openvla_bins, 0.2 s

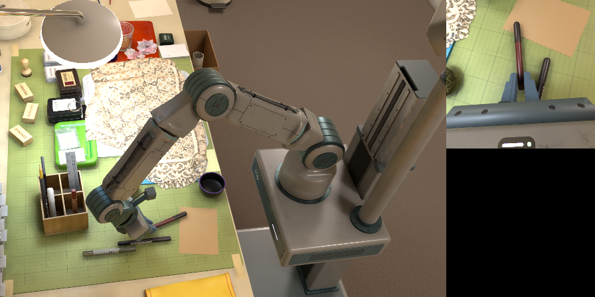R -196 208 1490, 35 35 87, 52 69 -49, 11. Camera 1296, 15 -65 -75

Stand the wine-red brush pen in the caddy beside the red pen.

129 120 121 123 121 134 0
